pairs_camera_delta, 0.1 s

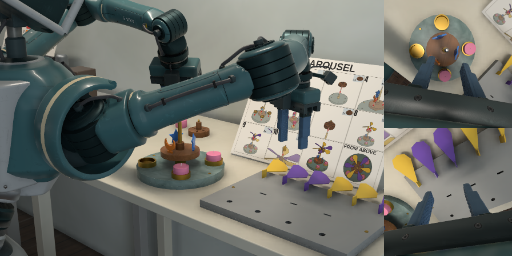R 222 25 1210, 1 96 29, 53 24 -81, 54. L -29 -54 1319, 9 80 59, 97 5 -22, 46. Base. Camera 496, -1 -96 -29

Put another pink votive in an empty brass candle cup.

R: position x=+0 y=+0 z=+0 | L: position x=-1 y=-21 z=+63 rotation rx=+0.0 ry=-0.2 rz=+0.4 | base forward=+0 left=+0 turn_left=+0.0
